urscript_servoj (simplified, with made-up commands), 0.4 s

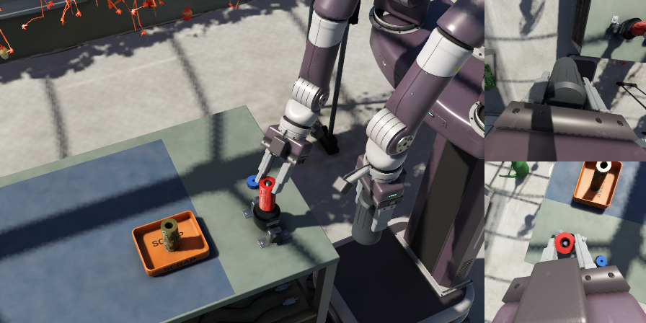R joints -25 30 44 92 1 -21 -1, 487 5 155, 52 23 -82, 42 -91 1, 36. L joints 7 10 30 109 0 32 167, 384 230 265, -1 0 -100, -11 -99 0, 59. Torso joints 843. Base. Camera 935 814 1278, -28 -60 -75, -91 42 0
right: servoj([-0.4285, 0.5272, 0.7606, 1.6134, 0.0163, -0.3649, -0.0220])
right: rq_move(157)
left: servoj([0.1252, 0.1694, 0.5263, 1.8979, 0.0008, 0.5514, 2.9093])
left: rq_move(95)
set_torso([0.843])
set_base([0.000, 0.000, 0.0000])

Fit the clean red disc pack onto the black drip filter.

right: servoj([-0.4278, 0.5545, 0.7701, 1.5966, 0.0141, -0.3862, -0.0206])
right: rq_move(254)
left: servoj([0.1254, 0.1694, 0.5260, 1.8976, 0.0011, 0.5524, 2.9090])
left: rq_move(133)
